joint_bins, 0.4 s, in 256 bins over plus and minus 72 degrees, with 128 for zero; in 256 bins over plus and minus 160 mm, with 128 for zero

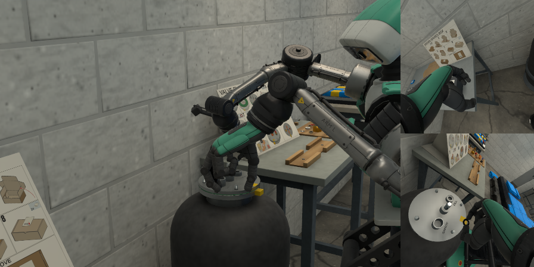R joints 115 12 -115 83 -73 110 -6, 468 -86 109, 0 -1 -100, -34 -94 1, 7, tips 18 31 107, 18 61 108, 6 45 63, -10 43 56, -22 42 51. L joints 135 114 -96 137 81 -90 31, 340 401 230, -1 -1 -100, -99 -17 1, 44, tips 15 -17 125, 24 -76 125, 6 -77 125, -10 -40 66, -22 -39 60. Torso joints 252. Base. Camera 90 1237 567, 34 -90 -26, -94 -35 -3

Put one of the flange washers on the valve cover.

128 127 128 127 128 128 128 0 128 128 128 128 128 128 128 128 128 128 128 128 128 128 128 128 128 128 128 128 128 127 117 128 128 128 128 128 128 128 128 128 128 128 128 128 128 128 128 129 134 129
